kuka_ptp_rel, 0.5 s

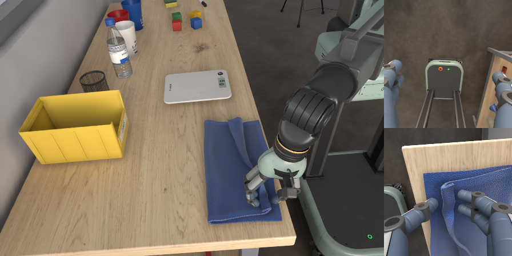R joints 44 91 96 -9 -83 49, 419 -578 928, -1 -20 -98, -4 -98 20, 28, tips 0 -23 146, 12 22 147, -12 22 147. L joints -20 108 178 0 -108 110, 586 -24 1100, 0 0 -100, 0 -100 0, 126, tips 0 75 145, 12 -74 147, -12 -74 147. Torso joints 653. Camera 790 -702 1486, -74 -4 -67, 3 100 -9

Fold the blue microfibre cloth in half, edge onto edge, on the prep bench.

R: PTP_REL {A1 -0.15, A2 0.48, A3 0.5, A4 5.04, A5 -5.43, A6 -0.09}
R: GRIP(26.3)
R: SET_thumb({thumb_x 0.0, thumb_y 0.9, thumb_z -0.1})
R: SET_index({index_x 0.0, index_y -0.9, index_z 0.1})
